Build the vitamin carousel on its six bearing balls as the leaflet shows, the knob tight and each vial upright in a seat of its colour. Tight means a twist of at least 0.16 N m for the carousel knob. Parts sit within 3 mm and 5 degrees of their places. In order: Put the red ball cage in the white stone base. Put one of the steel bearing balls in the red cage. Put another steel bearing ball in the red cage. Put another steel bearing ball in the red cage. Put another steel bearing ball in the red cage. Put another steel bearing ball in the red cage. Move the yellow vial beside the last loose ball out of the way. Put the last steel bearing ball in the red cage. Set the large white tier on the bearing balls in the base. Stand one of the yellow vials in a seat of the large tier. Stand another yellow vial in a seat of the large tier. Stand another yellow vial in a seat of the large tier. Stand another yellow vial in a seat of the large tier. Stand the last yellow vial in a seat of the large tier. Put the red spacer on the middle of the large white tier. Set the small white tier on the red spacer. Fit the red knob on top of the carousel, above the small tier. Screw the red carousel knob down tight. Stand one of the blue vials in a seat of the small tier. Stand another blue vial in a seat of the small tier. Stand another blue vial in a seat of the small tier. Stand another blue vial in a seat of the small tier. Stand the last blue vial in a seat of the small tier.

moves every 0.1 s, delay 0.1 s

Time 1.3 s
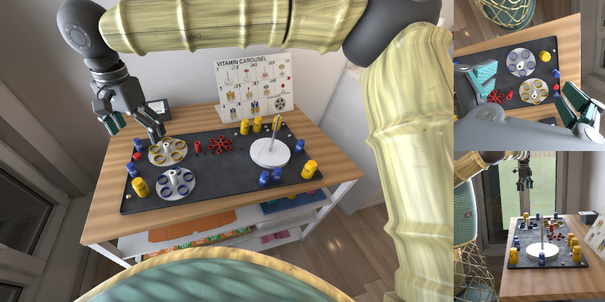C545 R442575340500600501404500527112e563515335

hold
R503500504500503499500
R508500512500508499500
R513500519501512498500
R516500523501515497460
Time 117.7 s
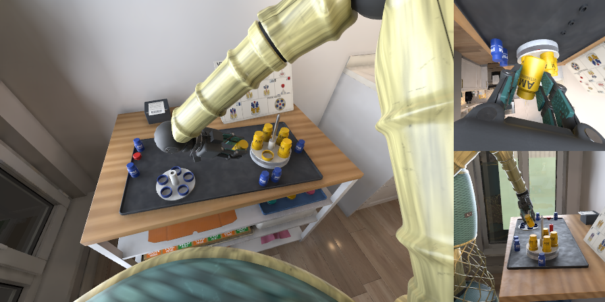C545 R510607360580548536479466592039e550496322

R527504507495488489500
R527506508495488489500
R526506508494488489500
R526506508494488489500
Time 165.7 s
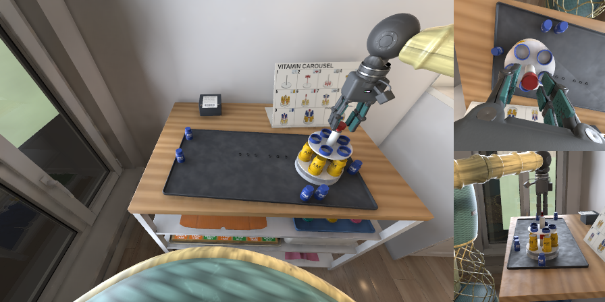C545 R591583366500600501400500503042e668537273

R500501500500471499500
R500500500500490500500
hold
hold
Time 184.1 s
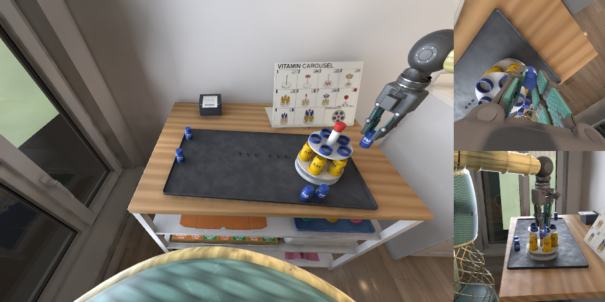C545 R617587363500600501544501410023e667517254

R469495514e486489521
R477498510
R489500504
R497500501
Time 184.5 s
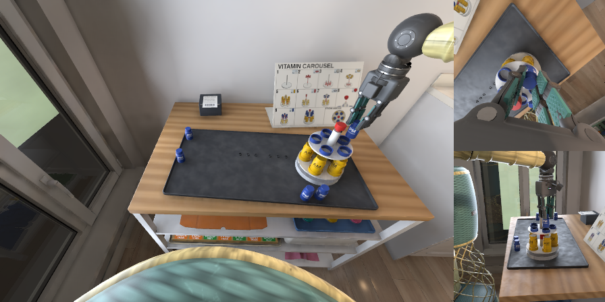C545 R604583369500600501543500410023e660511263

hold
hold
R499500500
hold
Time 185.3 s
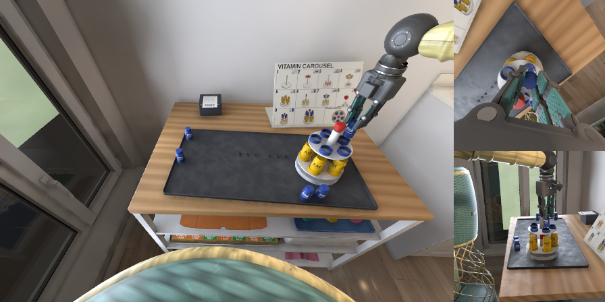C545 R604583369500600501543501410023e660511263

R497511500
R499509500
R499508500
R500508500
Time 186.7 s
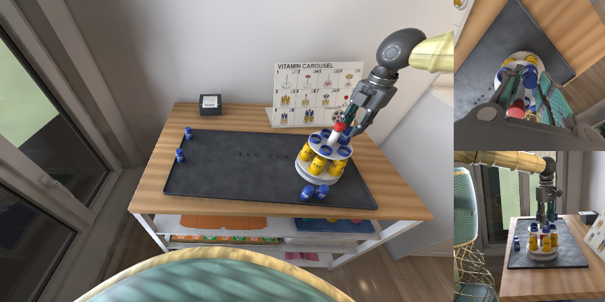C545 R603590369500600501544501410033e661513265

R511477492
R515477479
R514485467500500500505
R499493461e513505469
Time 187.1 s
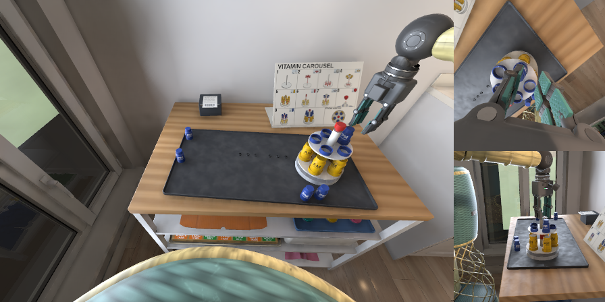C545 R609582360500600501544501410033e665513253

R479497460e508502477
R465500463e501496486
R459503467e497493494
R463516473e497496502
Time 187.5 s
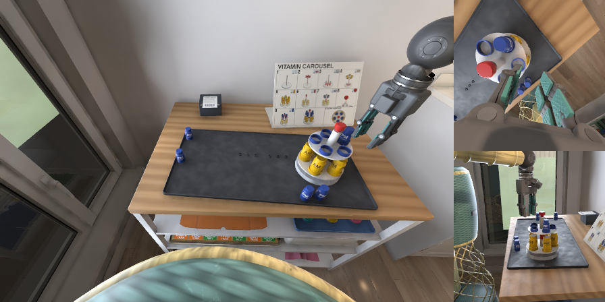C545 R599581346500600502544501410038e667513246

R469530479e498501508
R476541484e500505512
R482546488e501509515
R486548490e501511517
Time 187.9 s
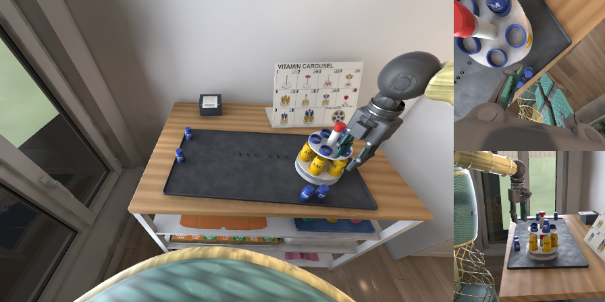C545 R586598336500600501544501410038e666514251

R488546491e500511517
R490537493e499509515
R492526495e500507511
R496514497500500500500e500504506
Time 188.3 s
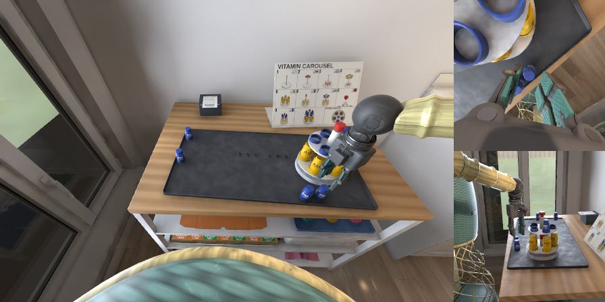C545 R581615333500600501544501410038e666517257

hold
hold
hold
hold
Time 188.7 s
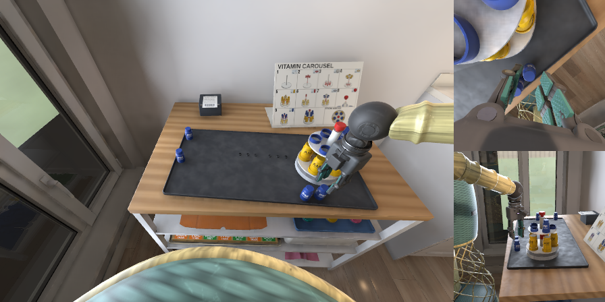C545 R581616333500600501544501410038e666518258

R500508500
R500516500
R500517500
R499514500
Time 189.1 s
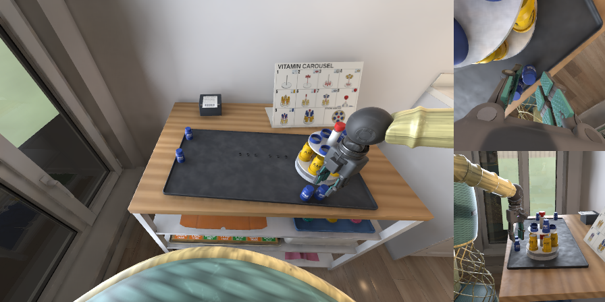C545 R581621333500600501544501410038e666519259

R499507500
R500502500
R500500500
R500500500500500500476
hold
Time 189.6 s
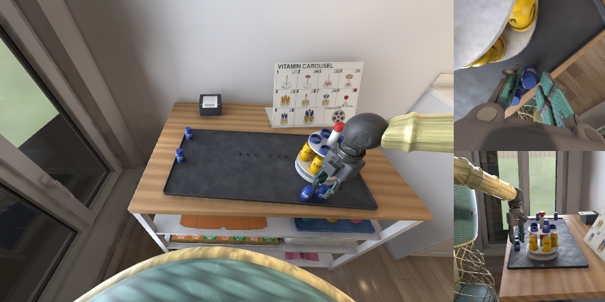C545 R581624333500600501544501410038e666520261

hold
hold
hold
hold
R499486501
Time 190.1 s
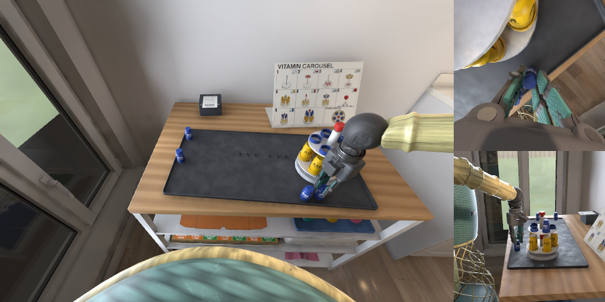C545 R581624333500600501544501410023e666520261

R499471502500498500500
R499460503500495500500e500490487
R499456505500492500500e499490487
R500454506500491500500e497488488
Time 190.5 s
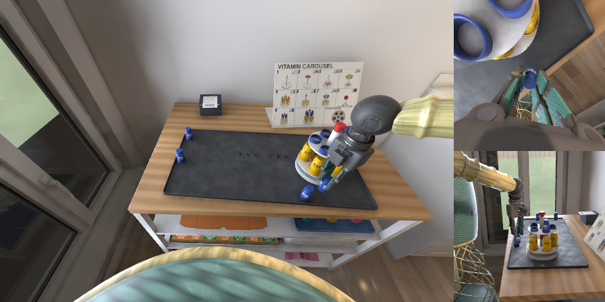C545 R581610334500600501548501412023e666517257

R500454507500491500500e495487491
R500456513500490500500e494488497
R500461521499489499500e491489507
R500472532499490499500
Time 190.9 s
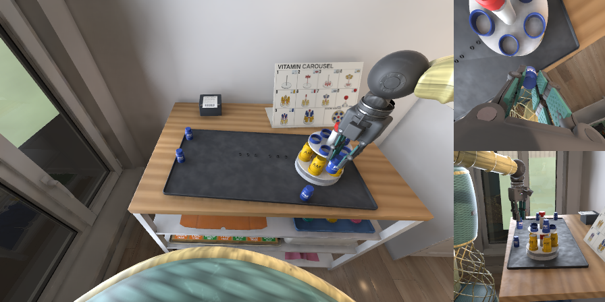C545 R582588340500600501563501422023e663510254

R501482538500490500500
R501492534500492500500
R501498524501495500500
R500500513
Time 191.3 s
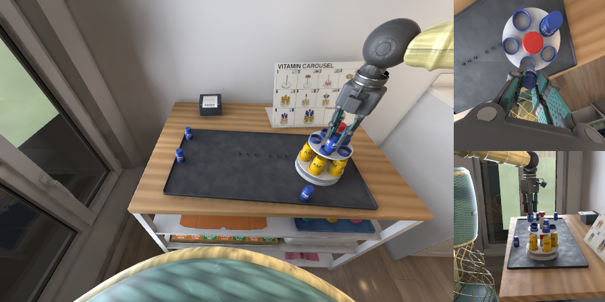C545 R582583353500600500571500429023e659508261

hold
hold
hold
hold
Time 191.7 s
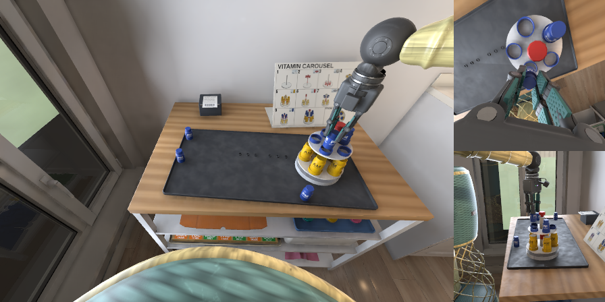C545 R582583355500600501571501430023e658508263

R501506501500500499500
R502511502
R501511502
R500509501
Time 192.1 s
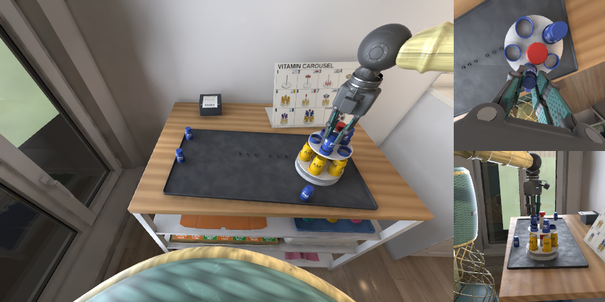C545 R583586356501600501571500430023e658509264

R500509500
R500508500
R500505500
hold
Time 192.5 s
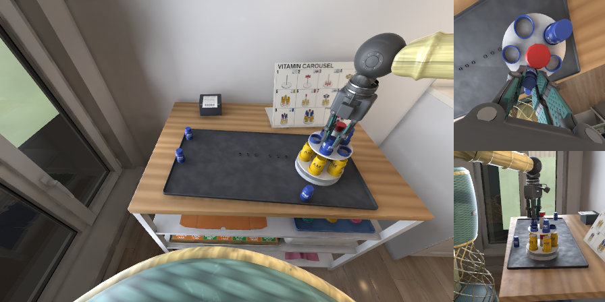C545 R583590356501600501572500430023e659510265

hold
hold
R499500500500500500510
hold
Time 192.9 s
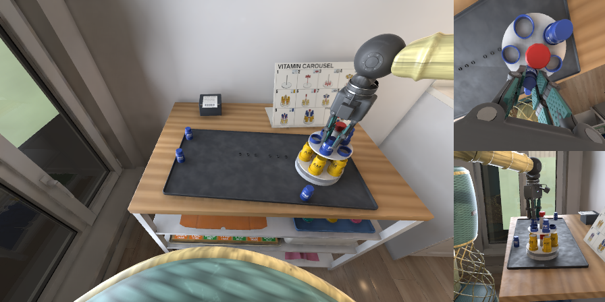C545 R583590356501600501571500430023e659510265

hold
R500500500
hold
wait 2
R496489496500499500500
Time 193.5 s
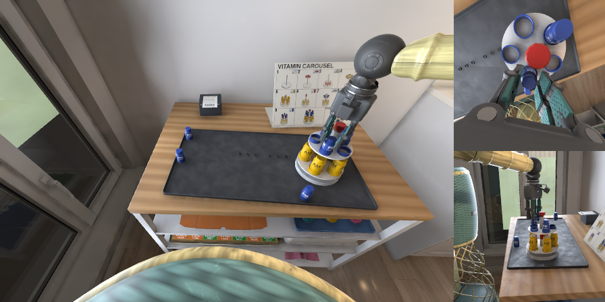C545 R583590356501600501571501430033e659510265

R491479490500497500500
R482482479500492500500e501495492
R476494470500486500505e503500493
R479512471499484500500
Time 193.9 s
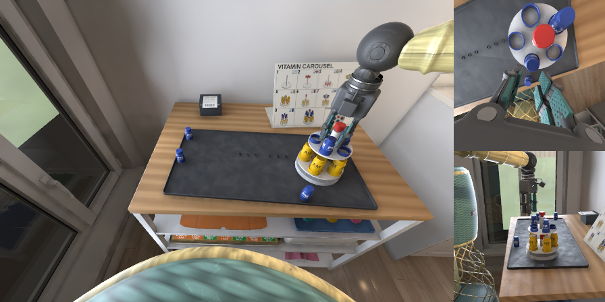C545 R577584349501600502577501437033e659508263

R484526476499484500500
R490537481499484500500
R492543483499484501500
R493545484500485501500
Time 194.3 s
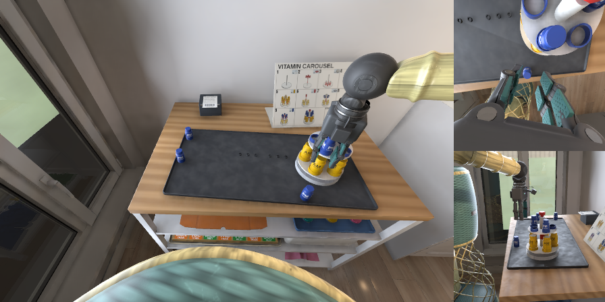C545 R571599338501600501592500461038e661513264

R494543484500485500500e507520510
R495535487500488500500
R496525491500492500500
R498512495500496500500
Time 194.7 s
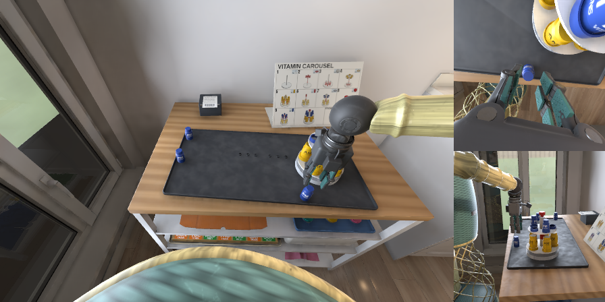C545 R569615333501600501598500478038e663520268

R498503498
R499500500
hold
hold
hold
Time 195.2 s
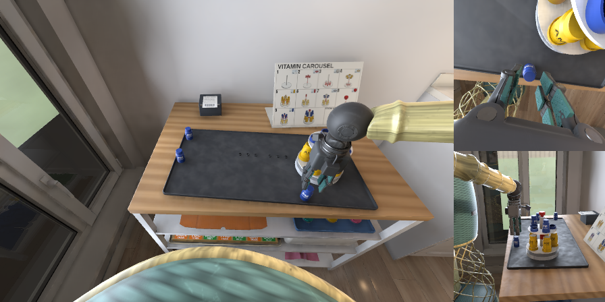C545 R568616332501600501598500479038e663520268

R500508500500499501500
R500516500
R500518500
R500514500
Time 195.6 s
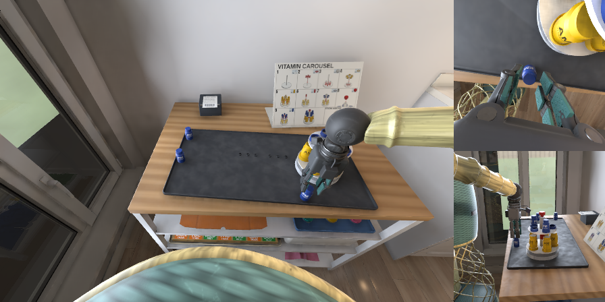C545 R569621332500600501598501480038e663522269

R500508500
hold
hold
R499499500500500500476
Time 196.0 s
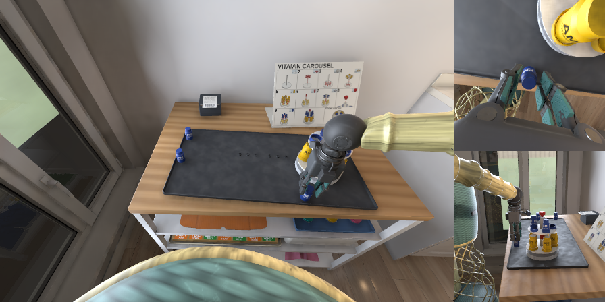C545 R569624332500600501598501480038e664523271

hold
hold
hold
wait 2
R502487502
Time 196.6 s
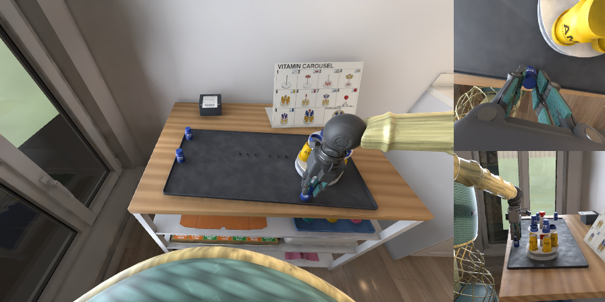C545 R569624332500600501598501480023e664523271

R504473504500498500500
R508463506500493500500e504493484
R511459509500490500500e505494482
R514457510499489500500e503493483
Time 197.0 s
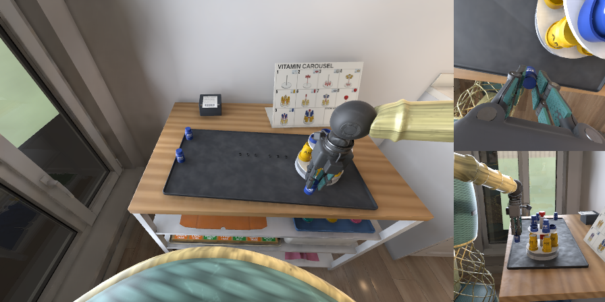C545 R571614334499600501599501485023e665521266

R514456510499489499500e502493485
R514456512500488499500
R516459513500488500500
R521468516500489500500
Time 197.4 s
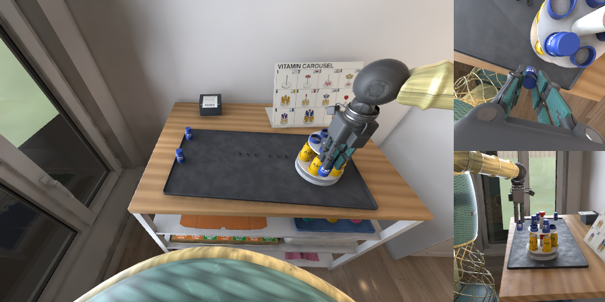C545 R577594339500600501600500502023e666518259

R527477521500491499500
R532489525500491499500
R533497525500490499500
R528500521501492499500
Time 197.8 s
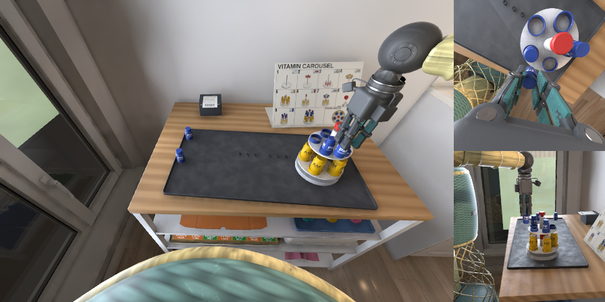C545 R589583347500600500598500518023e667519256

R520500515501494499500
R509500508
hold
hold
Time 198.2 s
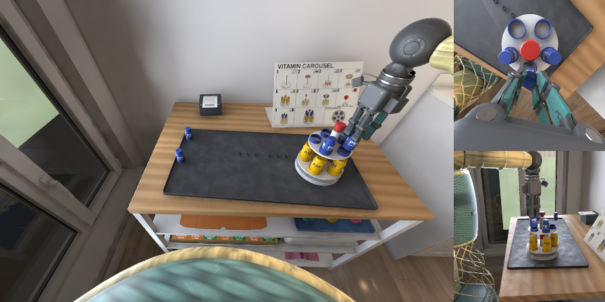C545 R598583354500600501596500527023e668521257

hold
hold
R498506501
R497511502501500501500
